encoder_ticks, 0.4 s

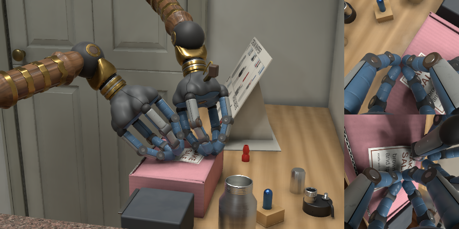R joints 47 39 -102 109 -3 -78 113, 707 -58 101, 71 -2 -70, 47 -73 50, 7, tips 0 -12 177, 14 0 179, 0 15 179, -14 1 178. L joints 30 73 -109 83 75 -34 134, 790 -29 103, 30 -50 -81, -31 -86 42, 10, tips 0 15 179, 15 0 179, 1 -15 179, -15 0 179. Torso joints 454. Base. Camera 934 -1014 494, -22 93 -30, 97 23 0
2579,2493,892,3284,2015,1158,3331,7,0,-12,177,14,0,179,0,15,179,-14,1,178,2387,2877,809,2987,2903,1661,3573,10,0,15,179,15,0,179,1,-15,179,-15,0,179,454,0,0,2048

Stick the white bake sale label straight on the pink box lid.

2577,2494,893,3278,2017,1160,3327,13,0,-18,181,14,0,179,0,15,179,-15,-1,180,2384,2874,808,2979,2908,1660,3566,25,0,15,179,15,0,179,-3,-31,184,-23,-2,182,454,0,0,2048
